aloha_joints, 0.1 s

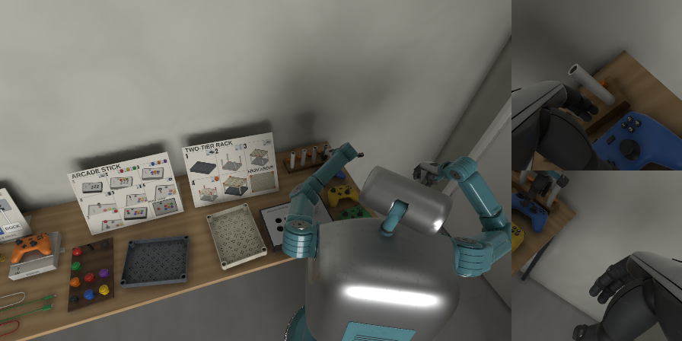R joints 56 51 -22 125 61 -98 29, 489 -258 213, 0 0 -100, 96 29 0, 42, tips 15 18 124, 21 75 125, 4 76 125. L joints 69 0 -47 62 5 -93 67, 666 89 78, 0 0 -100, -86 -51 0, 89, tips 15 6 125, 21 -99 125, 4 -99 125. Torso joints 239. Base. Camera -381 283 1207, 65 11 -75, 14 -99 -3
[1.212, -0.005, -0.815, 1.084, 0.088, -1.626, 1.167, 0.93, 0.015, 0.006, 0.125, 0.021, -0.099, 0.125, 0.004, -0.099, 0.125, 0.976, 0.888, -0.382, 2.190, 1.060, -1.707, 0.511, 0.44, 0.015, 0.018, 0.124, 0.021, 0.075, 0.125, 0.004, 0.076, 0.125, 0.239, 0.000, 0.000, 0.000]

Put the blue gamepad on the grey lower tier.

[1.213, -0.006, -0.815, 1.083, 0.086, -1.627, 1.171, 0.93, 0.015, 0.006, 0.125, 0.021, -0.099, 0.125, 0.004, -0.099, 0.125, 0.975, 0.888, -0.382, 2.190, 1.059, -1.707, 0.511, 0.44, 0.015, 0.018, 0.124, 0.021, 0.075, 0.124, 0.004, 0.076, 0.125, 0.239, 0.000, 0.000, 0.000]
